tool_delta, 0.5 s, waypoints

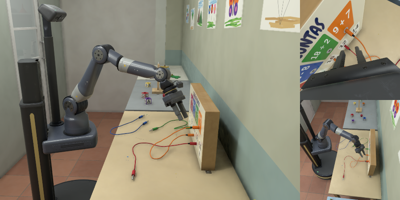R 159 427 1160, 44 83 -35, -62 0 -79, 34. Base. Camera 612, 0 29 96, 100 -1 0

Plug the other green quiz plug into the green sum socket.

R396436463462500556500 B500500500
